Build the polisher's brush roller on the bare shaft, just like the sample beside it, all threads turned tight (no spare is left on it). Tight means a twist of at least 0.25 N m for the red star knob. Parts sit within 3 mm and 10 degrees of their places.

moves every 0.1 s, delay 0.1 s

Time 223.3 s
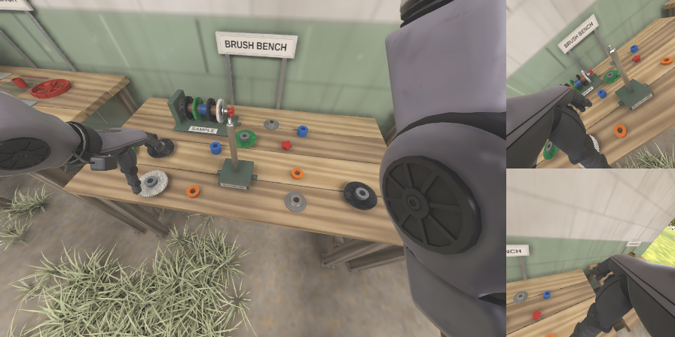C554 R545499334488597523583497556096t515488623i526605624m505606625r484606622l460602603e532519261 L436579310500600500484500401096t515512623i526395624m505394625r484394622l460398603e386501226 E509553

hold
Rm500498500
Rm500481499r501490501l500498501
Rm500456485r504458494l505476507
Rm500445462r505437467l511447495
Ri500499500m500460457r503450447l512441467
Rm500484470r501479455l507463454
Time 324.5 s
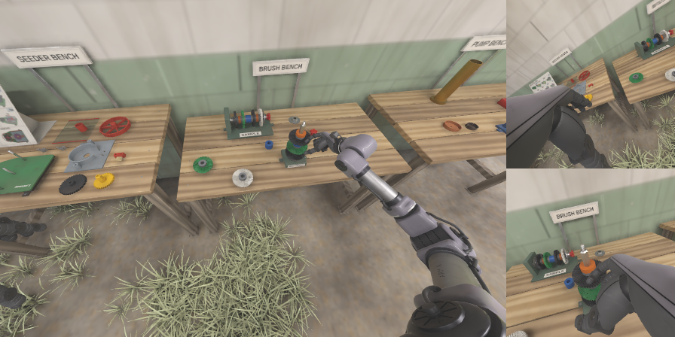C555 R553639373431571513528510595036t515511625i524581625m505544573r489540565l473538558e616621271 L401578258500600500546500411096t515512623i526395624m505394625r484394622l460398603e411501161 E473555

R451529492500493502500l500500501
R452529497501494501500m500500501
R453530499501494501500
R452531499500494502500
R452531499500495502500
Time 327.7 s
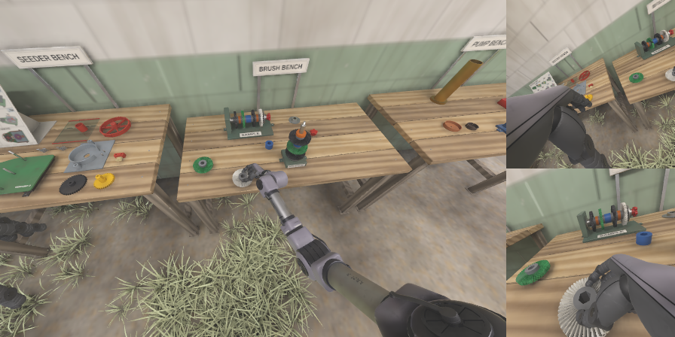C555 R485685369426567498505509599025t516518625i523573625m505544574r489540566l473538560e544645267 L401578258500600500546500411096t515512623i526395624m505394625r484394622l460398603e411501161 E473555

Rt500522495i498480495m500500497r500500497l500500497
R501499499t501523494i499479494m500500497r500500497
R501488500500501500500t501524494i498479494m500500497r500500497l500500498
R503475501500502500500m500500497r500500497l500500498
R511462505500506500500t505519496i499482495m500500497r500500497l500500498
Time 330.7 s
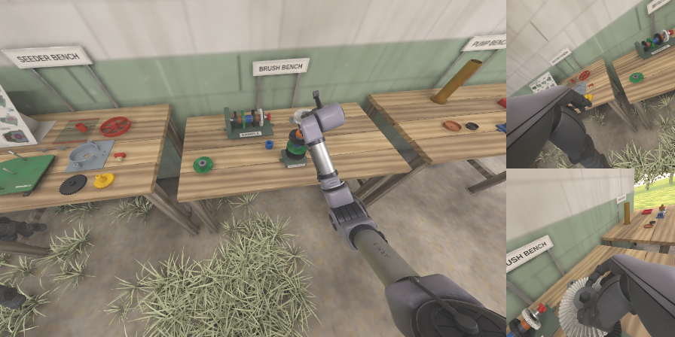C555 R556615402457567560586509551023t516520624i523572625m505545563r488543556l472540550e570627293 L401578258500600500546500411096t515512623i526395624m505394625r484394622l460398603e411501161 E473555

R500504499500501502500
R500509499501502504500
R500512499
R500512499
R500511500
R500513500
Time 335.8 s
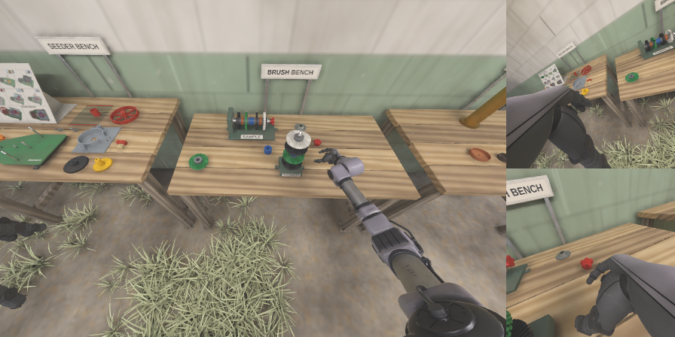C555 R586676394442571540562508578036t515511624i524581625m505544574r489540566l473538559e600632273 L401578258500600500546500411096t515512623i526395624m505394625r484394622l460398603e411501161 E473555

B486431541
R502499500 B486429542
B485428543
B485425544
B485426543
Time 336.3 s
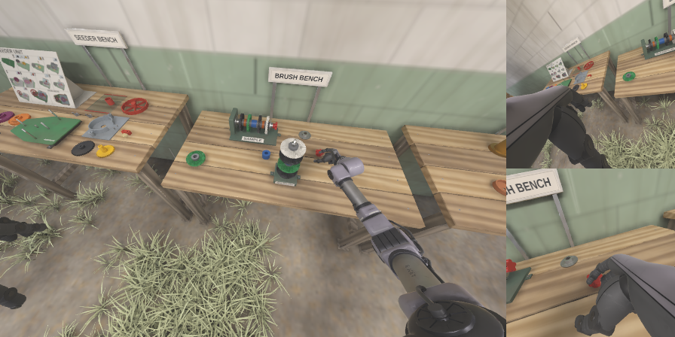C555 R586676394442571540562508578036t515511624i524581625m505544574r489540566l473538559e600632273 L401578258500600500546500411096t515512623i526395624m505394625r484394622l460398603e411501161 E473555

B485427543
B485427543
B485428543
B486430541
B487434539
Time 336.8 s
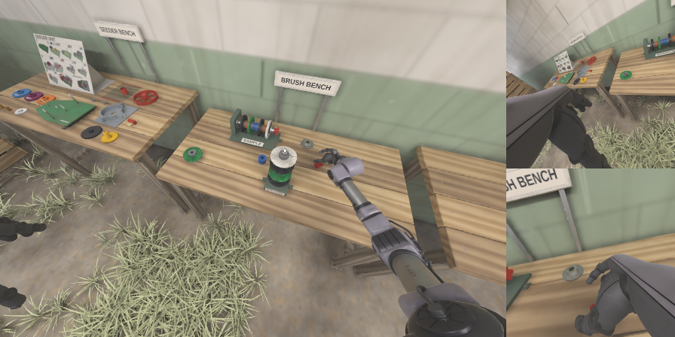C555 R586676394442571540562508578036t515511624i524581625m505544574r489540566l473538559e600632273 L401578258500600500546500411096t515512623i526395624m505394625r484394622l460398603e411501161 E473555

B487436538
B487439536
B488444533
B489448531
B490454527
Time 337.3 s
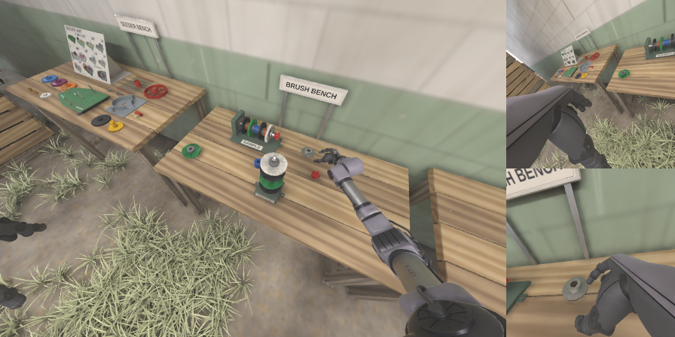C555 R586676394442571540562508578036t515511624i524581625m505544574r489540566l473538559e600632273 L401578258500600500546500411096t515512623i526395624m505394625r484394622l460398603e411501161 E473555

B490458525
B492464521
B493471517
B494476514
B496483510
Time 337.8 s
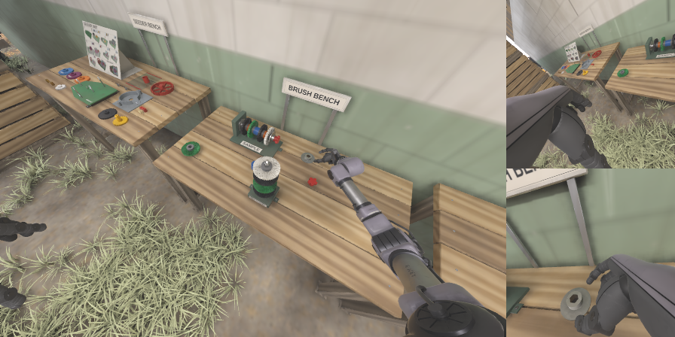C555 R586676394441571540562508578036t515511624i524581625m505544574r489540566l473538559e600632273 L401578258500600500546500411096t515512623i526395624m505394625r484394622l460398603e411501161 E473555

B498489507
B499495503
hold
hold
hold
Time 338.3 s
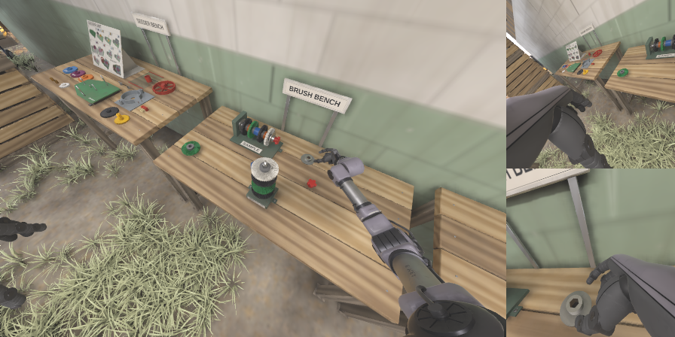C555 R586676394441571540562508578036t515511624i524581625m505544574r489540566l473538559e600632273 L401578258500600500546500411096t515512623i526395624m505394625r484394622l460398603e411501161 E473555

hold
hold
hold
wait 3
R495507506t500504500i500497500
R490516513t500503500
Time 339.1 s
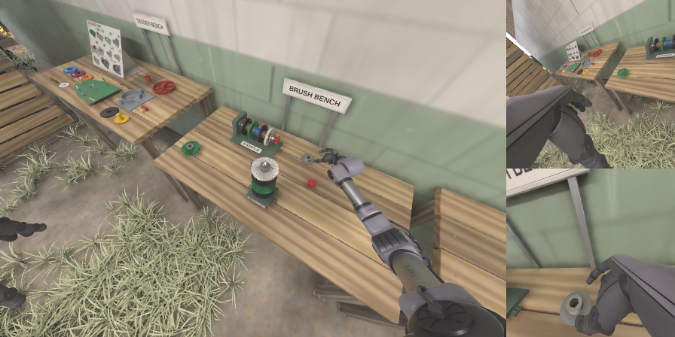C555 R585677395442571539562508578035t515512624i524581625m505544574r489540566l473538559e598633274 L401578258500600500546500411096t515512623i526395624m505394625r484394622l460398603e411501161 E473555

R485523518t500510499i499491499m500500499r500500499l500500499
R485525518t500501500i500498500m500500501r500499500l500500501
R487523514t501503500i500497500m500500501l500500501
R491518508t500498501i500502501r500500501
R495511503
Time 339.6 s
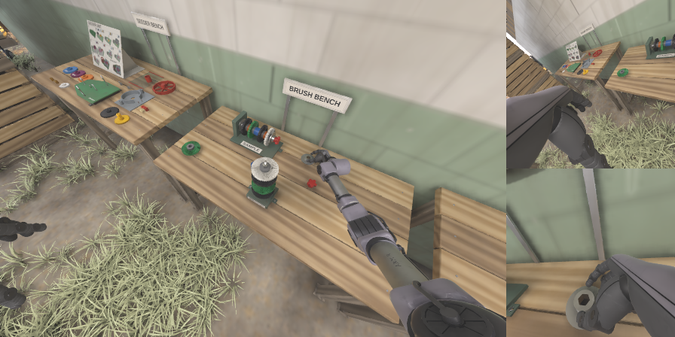C555 R579689402441571539562508578027t515517624i523575625m505544575r489540566l473538560e582632285 L401578258500600500546500411096t515512623i526395624m505394625r484394622l460398603e411501161 E473555

hold
hold
R501500500
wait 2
R500501500t500503500i500498500
Rt500506500i499494500
R500501500t500509500
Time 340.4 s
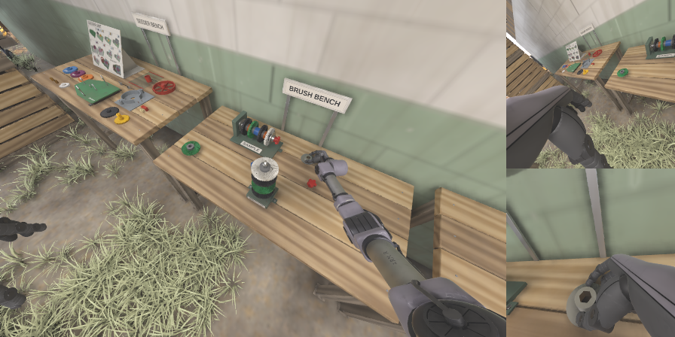C555 R578690402441571540562508578028t515517625i523575626m505544575r489540566l473538560e581632286 L401578258500600500546500411096t515512623i526395624m505394625r484394622l460398603e411501161 E473555

Rt500505500i500494500
Rt500501500i500498500
Rt500509498i499490498m500500498r500500499l500500499
Rt501518496i499483495m500500497r500500497l500500497
R500498500m500500497
R500487499500499500500t500514497i499487496m500500497r500500497l500500497
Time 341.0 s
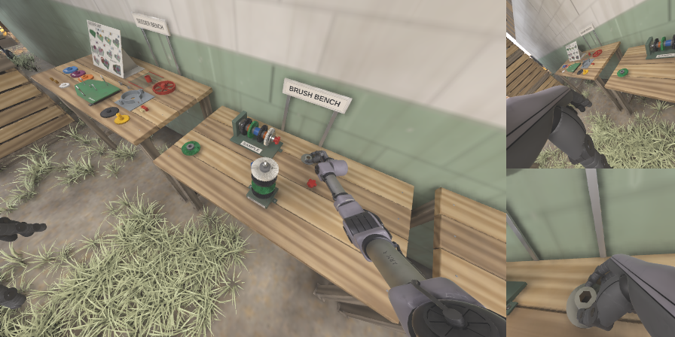C555 R578690402441571540562508578021t516521625i523570626m505544572r489540564l473538558e581632286 L401578258500600500546500411096t515512623i526395624m505394625r484394622l460398603e411501161 E473555

R498473498t501516496i499485495m500500497r500500497l500500498
R492461492500497500500t503514497i499487497m500500497r500500497l500500498
R484456484500494500500t504516496i499485496m500500497r500500497l500500498
R478456477500492500500t505518496i499483495m500500497r500501497l500500498
R475459474500491501500t504520495i498480494m500500497l500501498
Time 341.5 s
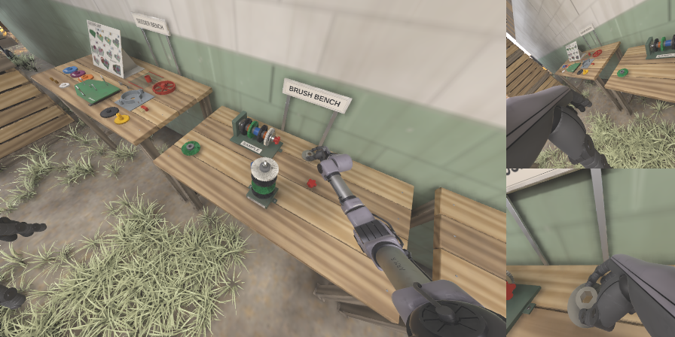C555 R574674397440571536558508581020t513522624i523570625m505544568r489540560l473538555e594634276 L401578258500600500546500411096t515512623i526395624m505394625r484394622l460398603e411501161 E473555

R473460474500491501500t504522494i498477492m500500497r500501498l500501498
R473461474500490501500i498478493m500500497r500501498l500501498
R473462474500490501500t505522494m500501498
R473461473500490500500r500501499l500501499
R472460473500490500500
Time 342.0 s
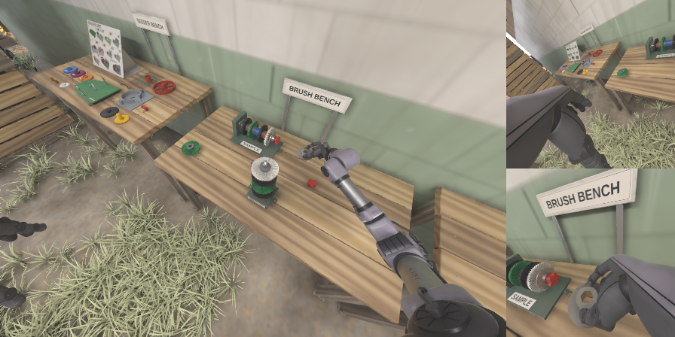C555 R560653383435571526544508589020t513522624i523570625m505544563r488542556l473539552e606631270 L401578258500600500546500411096t515512623i526395624m505394625r484394622l460398603e411501161 E473555

R473461474500490501500
R473461474500490501500
R473460473500490501500
R472460473500490501500
R472460474500490500500t506522495l500501499
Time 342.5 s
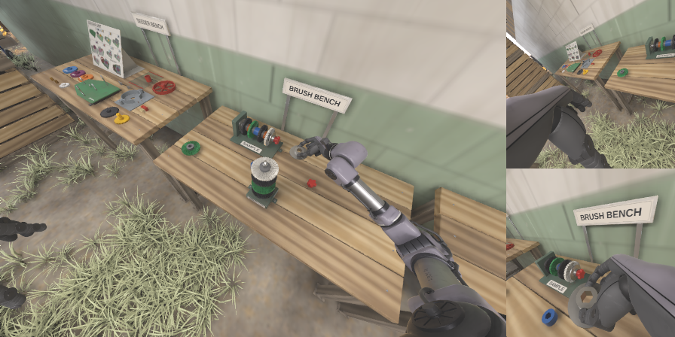C555 R545633368431571515529508595020t513522624i523570625m505545563r488543556l472540551e614623270 L401578258500600500546500411096t515512623i526395624m505394625r484394622l460398603e411501161 E473555

R473462475500490500500
R475464477500491501500
R479470480500493501500
R484477485500494500500
R490487491
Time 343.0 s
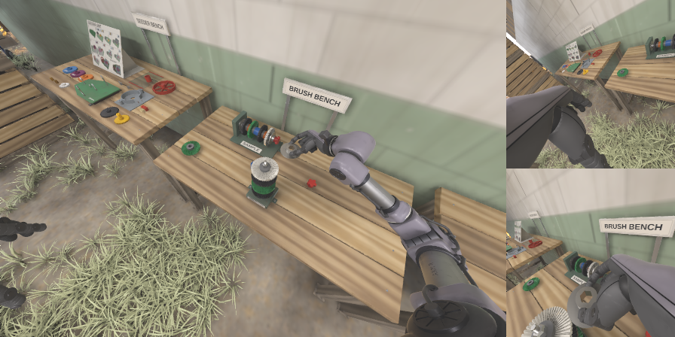C555 R533616355429571505515508599020t515522624i523570625m505545563r488543556l472541550e613620275 L401578258500600500546500411096t515512623i526395624m505394625r484394622l460398603e411501161 E473555

R497495498
hold
hold
hold
hold
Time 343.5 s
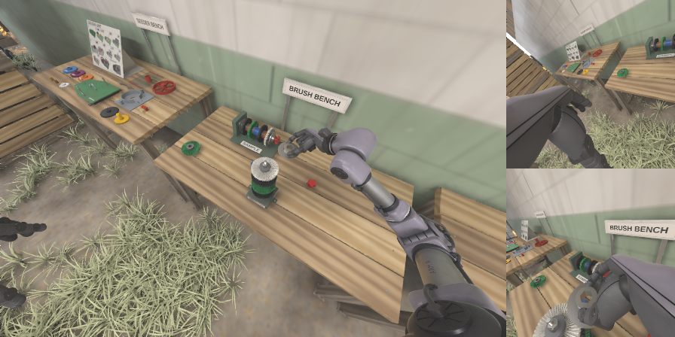C555 R531614354430571503513508599020t515522624i523570625m505545563r488543556l472541550e612620276 L401578258500600500546500411096t515512623i526395624m505394625r484394622l460398603e411501161 E473555

R500499500
R499499500
hold
hold
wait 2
B499495500
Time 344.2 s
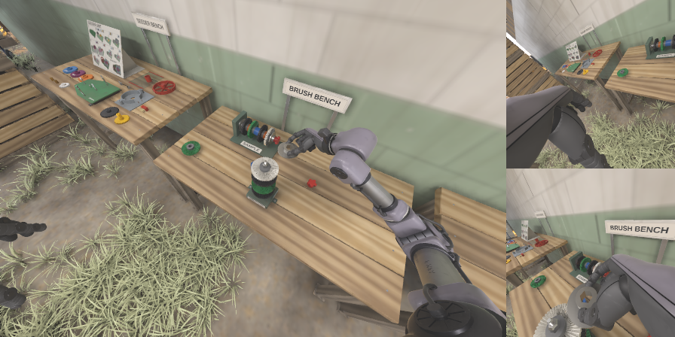C555 R531614354430571504513508599020t515522624i523570625m505545563r488543556l472541550e612621276 L401578258500600500546500411096t515512623i526395624m505394625r484394622l460398603e411501161 E473555

B497489500
R502499501 B496487500
hold
hold
hold
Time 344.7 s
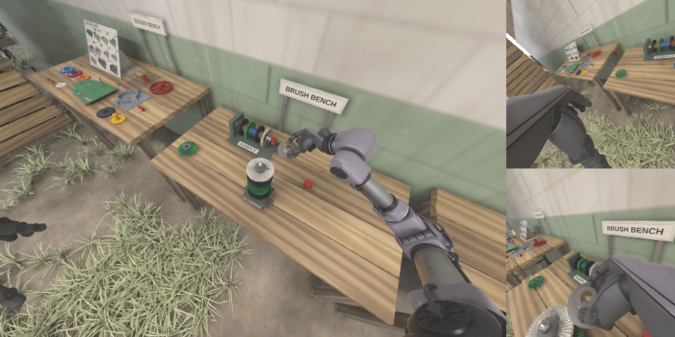C555 R531614354430571504513508599020t515522624i523570625m505545563r488543556l472541550e611621276 L401579258500600500546500411096t515512623i526395624m505394625r484394622l460398603e411501161 E473555

hold
hold
hold
Rt506523494i498478493
hold
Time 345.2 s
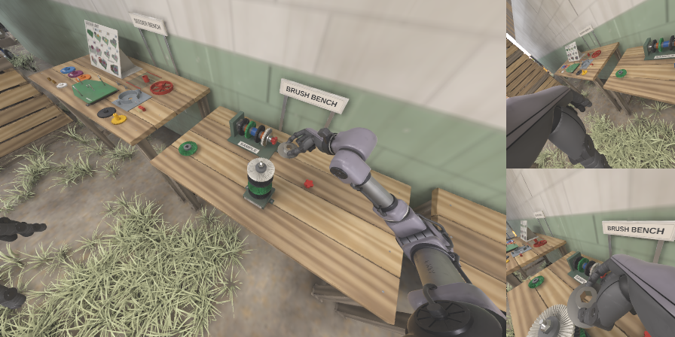C555 R531614354430571503513508599020t515522624i523570625m505545563r488543556l472541550e612621276 L401578258500600500546500411096t515512623i526395624m505394625r484394622l460398603e411501161 E473555

hold
hold
hold
hold
Rt503523494
hold
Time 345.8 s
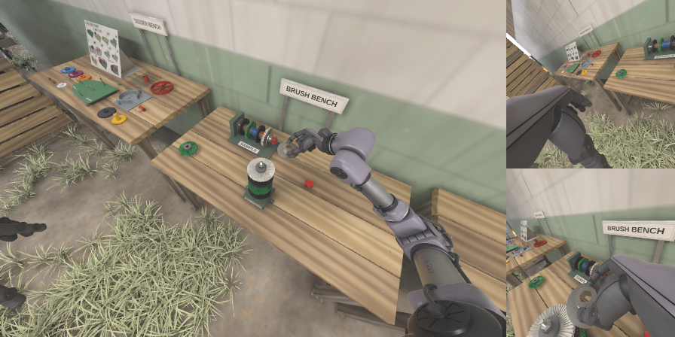C555 R531614354430571504513508599020t516522625i523570625m505545563r488543556l472541550e612621276 L401578258500600500546500411096t515512623i526395624m505394625r484394622l460398603e411501161 E473555

hold
R489502497
R475505493500499499500
R461507488
R454508486500498499500
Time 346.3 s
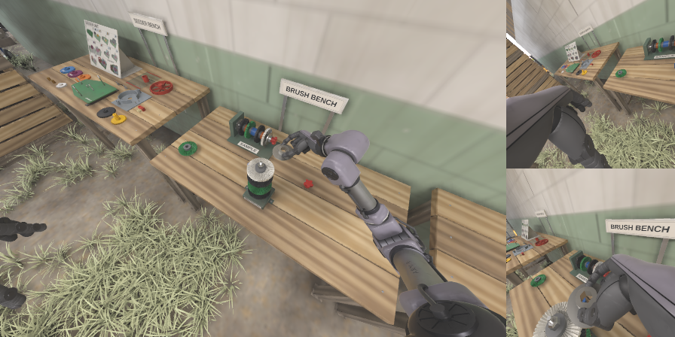C555 R522616351430571503512508599020t515522624i523570625m505545563r488543556l472541550e591635276 L401578258500600500546500411096t515512623i526395624m505394625r484394622l460398603e411501161 E473555

R455511486
R462512488500499499500
R478514493499499499500
R491514497
R500514500
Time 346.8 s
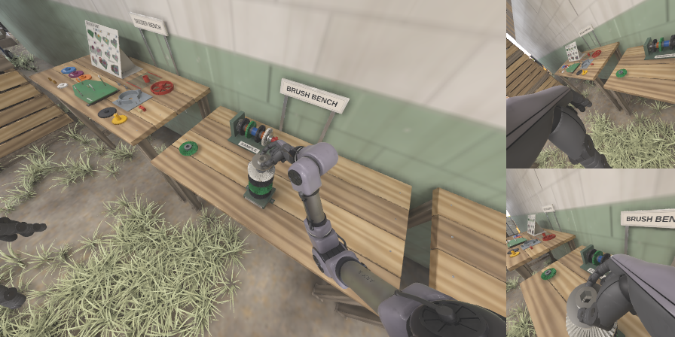C555 R506623346431572501510509599020t515522624i523570625m505545563r488543556l472541550e557646268 L401578258500600500546500411096t515512623i526395624m505394625r484394622l460398603e411501161 E473555

R501513500
R500513500
R500512500
hold
R501502500
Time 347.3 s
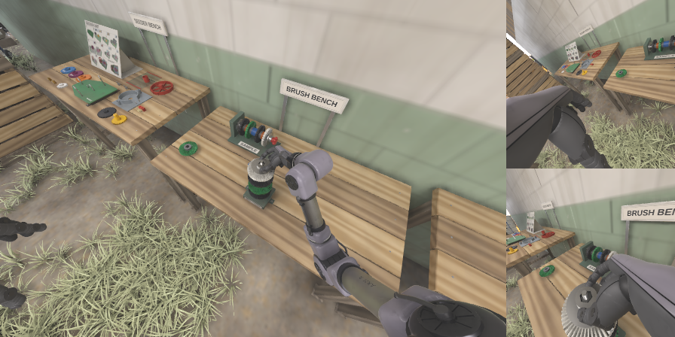C555 R506629346431572501510508599020t516522624i523570625m505545563r488543556l472541550e559648264 L401578258500600500546500411096t515512623i526395624m505394625r484394622l460398603e411501161 E473555

hold
hold
hold
R501500500t502517496i498483495
R502499500t501506499i500494499
R508495500t500499500i500501500
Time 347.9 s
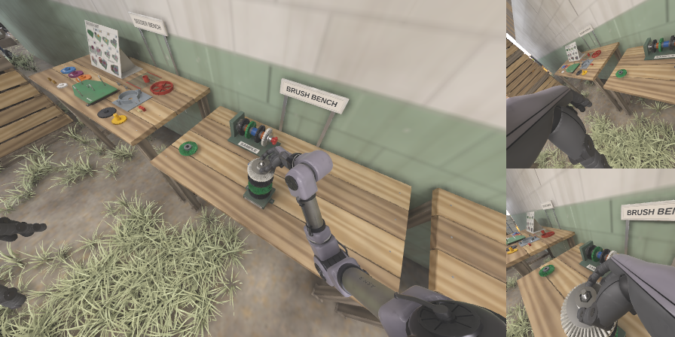C555 R506629346431572501510508599021t516522625i523570625m505545563r488543556l472541550e559648264 L401578258500600500546500411096t515512623i526395624m505394625r484394622l460398603e411501161 E473555

R516491501
R529490505501500497500t500499500
R537495510501500494500t500498500i500502500m500500501r500500501l500499501
R537509517500499490500t500495500i501505500m500499505r500499505l500499504
R533524523500499487500t499493500i501509500m500498507r500499505l500499504
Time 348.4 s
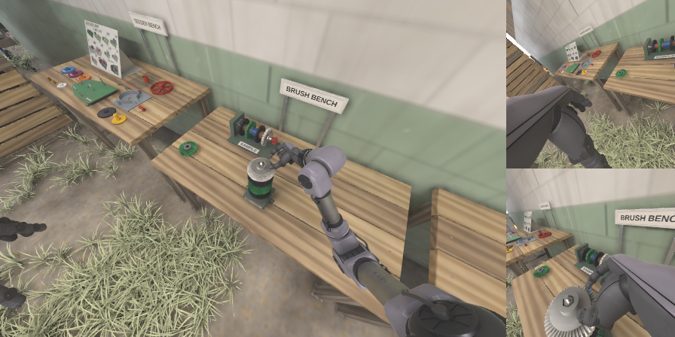C555 R519626349435576502510507599024t516520625i523572625m505545564r488542557l472540551e582642271 L401578258500600500546500411096t515512623i526395624m505394625r484394622l460398603e411501161 E473555

R529531526500500486500t499491500i501510500m500499507r500499505l500499504
R530534526500500485500t500492500i501508500m500500506r500499505l500499504
R530533526501499485500t500495500r500499504l500499504
R531533526501499484500r500499503l500499503
R529533525501500484500i500501500m500500501l500499502
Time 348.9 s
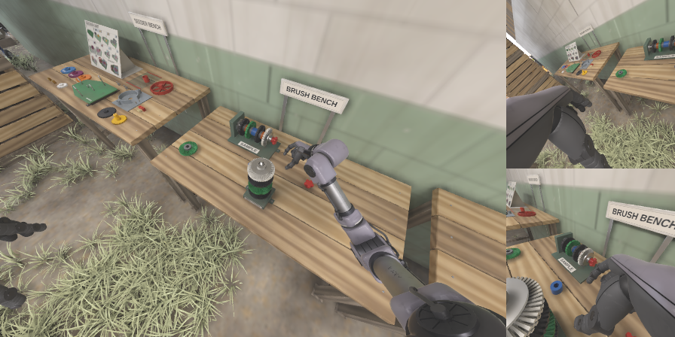C555 R537644363457590501510504599039t515509625i524584625m505543573r489540565l473538558e586639273 L401578258500600500546500411096t515512623i526395624m505394625r484394622l460398603e411501161 E473555

R529533526501500485500
R529534526501500485500
R530533526501500484500
R528533525501500484500
R526532524501499486500
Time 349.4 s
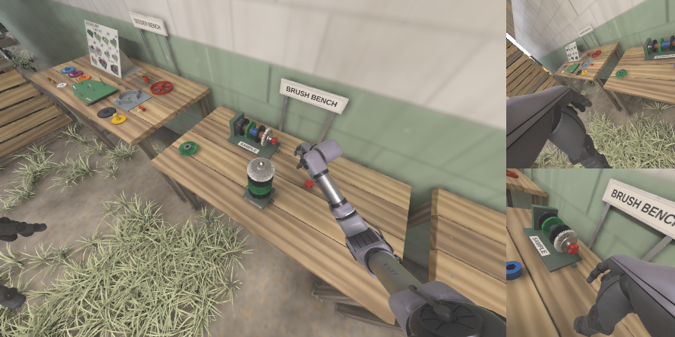C555 R554661376484599501510501600040t515509625i524584625m505543574r489540566l473538559e581638277 L401578258500600500546500411096t515512623i526395624m505394625r484394622l460398603e411501161 E473555

R522527520501499488500
R516519515501500491500
R507510507501500495500
hold
hold
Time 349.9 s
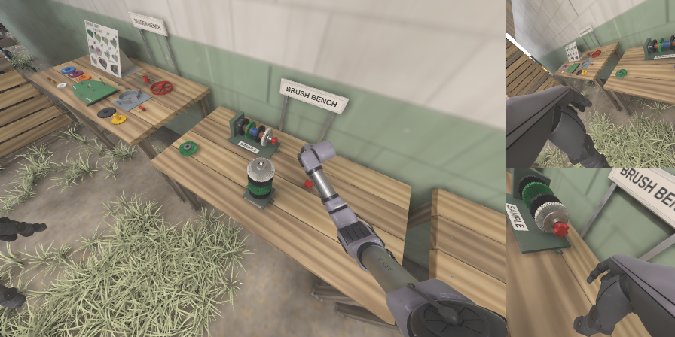C555 R563672384500600502508498600040t515509625i524584625m505543574r489540566l473538559e577637280 L401578258500600500546500411096t515512623i526395624m505394625r484394622l460398603e411501161 E473555

hold
B499500500
B491503500
B476507500
B461510499
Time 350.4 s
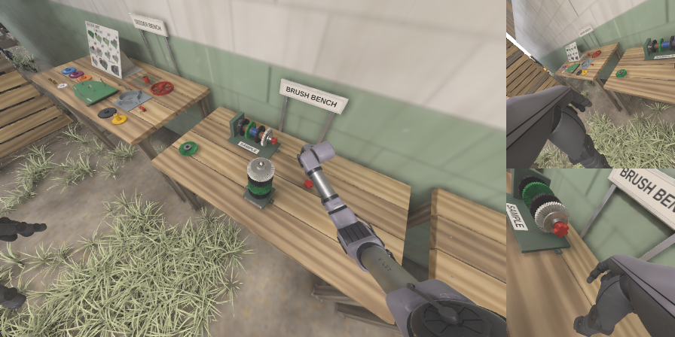C555 R563671385500600502509498600040t515509625i524584625m505543574r489540566l473538559e577638279 L401578258500600500546500411096t515512623i526395624m505394625r484394622l460398603e411501160 E473555

B452513499
B451513499
B457512500
B471508500
B488504500
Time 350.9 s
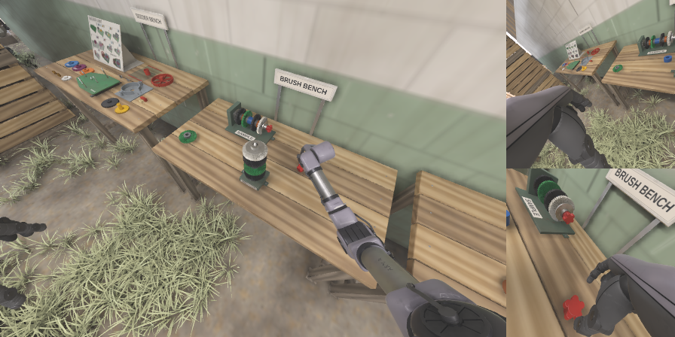C555 R563672384500600502509498600040t515509625i524584625m505543574r489540566l473538559e577637280 L401578258500600500546500411096t515512623i526395624m505394625r484394622l460398603e411501161 E473555

hold
hold
hold
hold
hold
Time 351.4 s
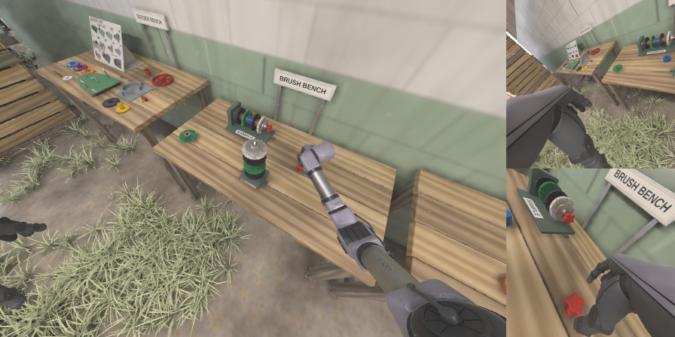C555 R563672384500600502509498600040t515509625i524584625m505543574r489540566l473538559e577637280 L401578258500600500546500411096t515512623i526395624m505394625r484394622l460398603e411501161 E473555

hold
hold
hold
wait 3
R503510503t500502500i500496500
R506521505500501500500t500503500i500495500
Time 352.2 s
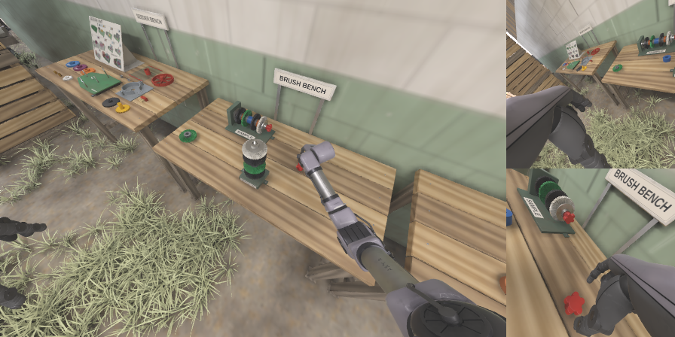C555 R563673385500600502509498600039t515509625i524584626m505543574r489540566l473538559e577637280 L401578258500600500546500411096t515512623i526395624m505394625r484394622l460398603e411501161 E473555

R507528505
R505528504500501500500t500503500
R503525503t499500500i500498500
R500519501t500507499i499491499m500500499r500500499l500500499
R500510500t500501500i500501500m500501500r500500501l500500501
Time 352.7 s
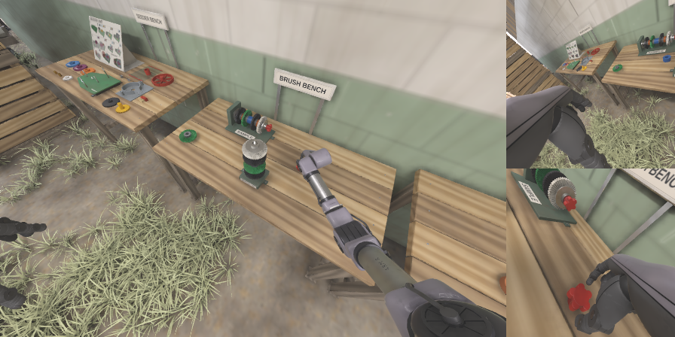C555 R565686386500600501510499599032t515513624i523577625m505543574r489540566l473538559e574638280 L401578258500600500546500411096t515512623i526395624m505394625r484394622l460398603e411501161 E473555

R500504500i500503500r500500501l500500501
Rm500500501
hold
Rr500500499
hold
Rt500503500i500498500
Rt500506500i500495500
Rt500509500i499492500
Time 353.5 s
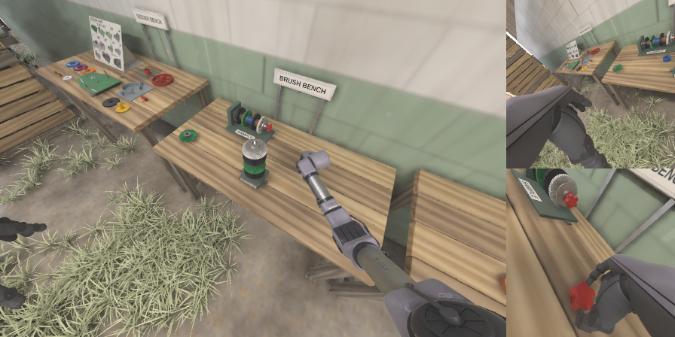C555 R565687386500600502510498599031t515514625i523578625m505544575r489540566l473538560e574638280 L401578258500600500546500411096t515512623i526395624m505394625r484394622l460398603e411501161 E473555

Rt500510500i499490500
Rt500511500i499489500
Rt500501500i500498500l500500499
Rt501508498i500492498m500500498r500500499l500500498
Rt502515495i499485495m500500497r500500497l500500497
